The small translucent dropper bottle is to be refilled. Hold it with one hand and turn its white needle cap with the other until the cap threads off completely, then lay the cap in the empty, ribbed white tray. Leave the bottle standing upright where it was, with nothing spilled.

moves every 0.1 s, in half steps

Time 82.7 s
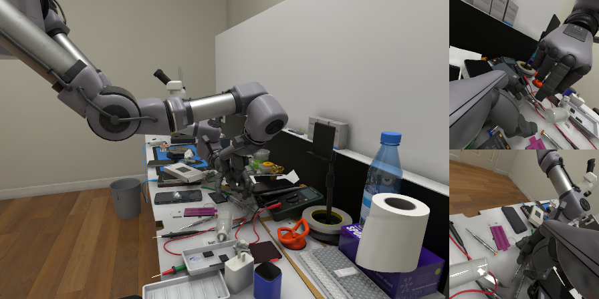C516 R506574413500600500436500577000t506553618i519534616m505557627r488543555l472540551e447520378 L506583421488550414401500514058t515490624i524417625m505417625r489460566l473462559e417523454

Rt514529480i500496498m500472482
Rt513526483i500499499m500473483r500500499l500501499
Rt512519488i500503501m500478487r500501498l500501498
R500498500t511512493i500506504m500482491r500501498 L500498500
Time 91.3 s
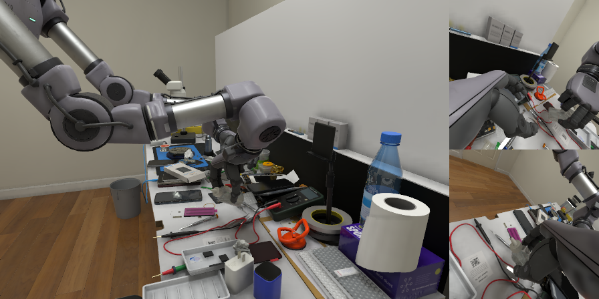C516 R503572396503600504439499579033t515523624i523570625m505571625r488543555l472540551e441521364 L510565433488550414401500514060t515491624i524416625m505416625r489460566l473462559e418515460

R506494514487532516500
R507494513489532517500
R506494511493532518500
R507494510494534520500
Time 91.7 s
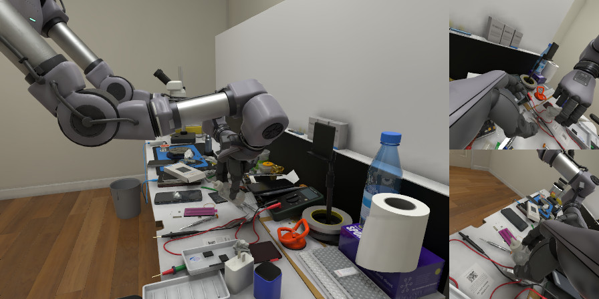C516 R503571399490600497459499591033t515523624i523570625m505571625r488543555l472540551e443520366 L510565434488550414401500514060t515491624i524416625m505416625r489460566l473462559e418515460

R507494510496534521500
R507494513496534521500
R507496513496532518500
R506498511496532518500
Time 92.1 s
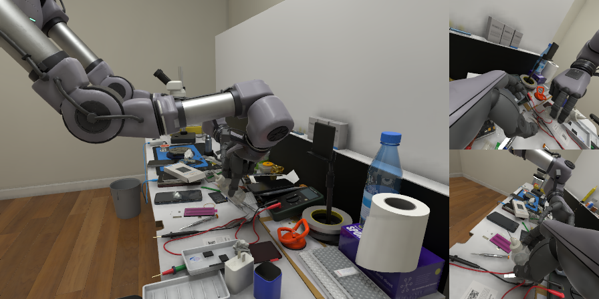C516 R504570401475597498483498598033t515523624i523570625m505571625r488543555l472540551e445518366 L510565433488550414401500514060t515491624i524416625m505416625r489460566l473462559e418515460

R506498511496534518500
R507498510499534521500
R506500508501532521500
R506500508503532520500
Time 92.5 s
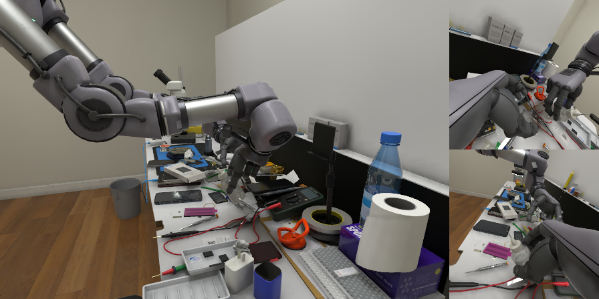C516 R505569404461592504507499600033t515523624i523570625m505571625r488543555l472540551e447517364 L510565433488550414401500514060t515491624i524416625m505416625r489460566l473462559e418515460

R506502508504534518500
R506502508506534520500
R504504507507534518500
R504504507507534518500
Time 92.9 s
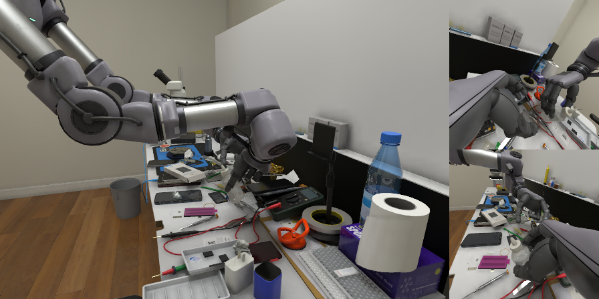C516 R506570406451585517530498595033t515523624i523570625m505571625r488543555l472540551e446518361 L511565433488550414401500514060t515491624i524416625m505416625r489460566l473462559e418515460

R504504507507532518500
R503506508508532520500
R503508508508534520500
R504508507510534518500
